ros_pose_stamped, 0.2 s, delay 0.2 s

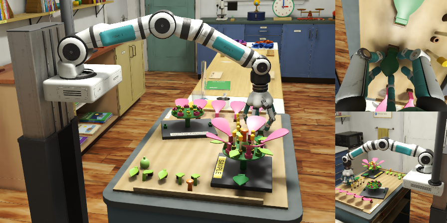R 774 145 46, 4 3 -100, -75 66 -1, 56, tips 0 -36 147, 34 -11 147, 21 28 146, -22 30 147, -33 -11 146. Base. Camera 778 -1384 634, -23 91 -33, 97 24 -3
pose: {position: {x: 0.7742, y: 0.1450, z: 0.0461}, orientation: {x: -0.413, y: 0.910, z: 0.005, w: 0.022}}
gripper: {position: 0.0557}
thumb: {thumb_x: 0.0000, thumb_y: -0.0360, thumb_z: 0.1468}
index: {index_x: 0.0343, index_y: -0.0110, index_z: 0.1466}
middle: {middle_x: 0.0205, middle_y: 0.0277, middle_z: 0.1463}
ring: {ring_x: -0.0216, ring_y: 0.0300, ring_z: 0.1468}
little: {little_x: -0.0333, little_y: -0.0109, little_z: 0.1464}
base: {forward: 0.0000, left: 0.0000, turn_left: 0.000}

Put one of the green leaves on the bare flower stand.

pose: {position: {x: 0.7749, y: 0.1449, z: 0.0525}, orientation: {x: -0.413, y: 0.910, z: 0.005, w: 0.024}}
gripper: {position: 0.0381}
thumb: {thumb_x: 0.0000, thumb_y: -0.0331, thumb_z: 0.1458}
index: {index_x: 0.0303, index_y: -0.0100, index_z: 0.1456}
middle: {middle_x: 0.0185, middle_y: 0.0257, middle_z: 0.1453}
ring: {ring_x: -0.0186, ring_y: 0.0260, ring_z: 0.1458}
little: {little_x: -0.0303, little_y: -0.0099, little_z: 0.1454}
